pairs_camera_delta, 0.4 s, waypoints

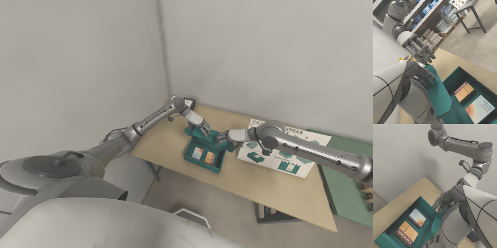R 221 119 674, -12 54 83, -95 -29 6, 71, tips 12 8 134, 25 94 135, 6 95 135, -12 95 131. L 72 47 759, 21 60 77, -86 -26 45, 100, tips 9 8 134, 25 -110 135, 7 -108 135, -12 -111 131. Base. Camera 1613, 0 -65 -76

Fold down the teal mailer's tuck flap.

R: position x=+18 y=-22 z=+24 rotation rx=+4.6 ry=-10.3 rz=-7.9 grip=-1 thumb thumb_x=+0 thumb_y=+0 thumb_z=+0 index index_x=+0 index_y=+0 index_z=+0 middle middle_x=+0 middle_y=+0 middle_z=+0 ring ring_x=+0 ring_y=+0 ring_z=+0 | L: position x=+1 y=+1 z=+2 rotation rx=+0.1 ry=-0.5 rz=+0.2 grip=+1 thumb thumb_x=+0 thumb_y=+0 thumb_z=+0 index index_x=+0 index_y=+0 index_z=+0 middle middle_x=+0 middle_y=-1 middle_z=+0 ring ring_x=+0 ring_y=+1 ring_z=+0 | base forward=+0 left=+0 turn_left=+0.0
